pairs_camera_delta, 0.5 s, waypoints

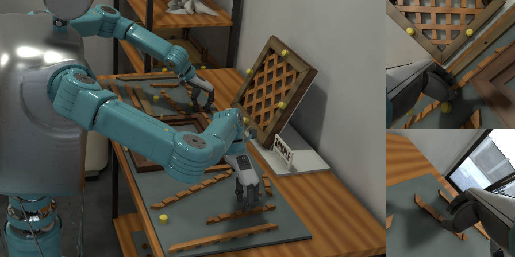R 137 199 1551, -8 87 48, 42 47 -78, 26, tips 15 26 124, 21 67 125, 4 67 125. L 31 -73 2088, -7 87 48, -95 8 -29, 11, tips 15 -32 124, 21 -58 126, 4 -59 125. Base. Camera 965, 8 -87 -48

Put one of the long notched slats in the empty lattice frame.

R: position x=+0 y=+0 z=+0 grip=-1 thumb thumb_x=+0 thumb_y=+0 thumb_z=+0 index index_x=+0 index_y=+0 index_z=+0 middle middle_x=+0 middle_y=+0 middle_z=+0 | L: position x=+1 y=-30 z=-18 rotation rx=+0.0 ry=-0.5 rz=-0.1 grip=-11 thumb thumb_x=+1 thumb_y=-13 thumb_z=-4 index index_x=-1 index_y=+9 index_z=-3 middle middle_x=+0 middle_y=+4 middle_z=-2 | base forward=+0 left=+0 turn_left=+0.0
